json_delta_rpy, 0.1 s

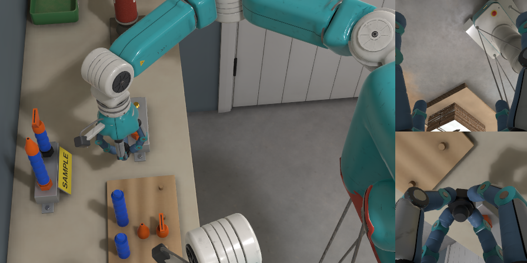R 485 -371 938, -2 7 -100, -18 -98 -6, 20, tips 0 -16 123, 18 0 122, 0 17 123, -17 0 122. L 415 61 1108, 0 0 -100, 0 -100 0, 126, tips 0 73 123, 73 0 123, 0 -73 123, -73 0 123. Base. Camera 517 348 1965, -14 -57 -81, -97 25 0

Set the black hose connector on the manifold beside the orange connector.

{"right": {"position": {"x": -7.2, "y": -22.3, "z": 2.4}, "rotation": {"roll": -0.2, "pitch": 0.3, "yaw": 10.8}, "grip": 0.04}}
